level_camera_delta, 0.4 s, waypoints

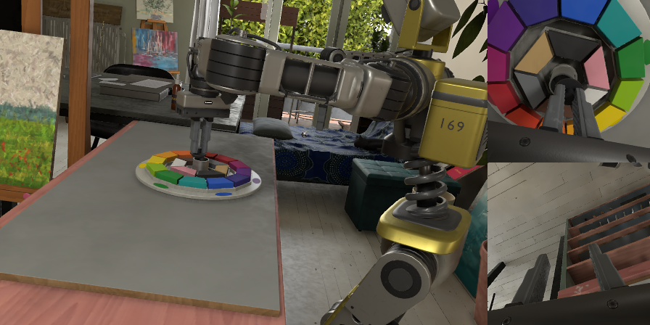R 278 282 1456, 0 100 0, -23 0 -97, 50. L -66 283 1028, -1 100 0, -89 0 -46, 12. Base. Camera 1266, 4 29 96, 99 -12 0

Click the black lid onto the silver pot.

R500500500 L507501503500503499497 B500500500
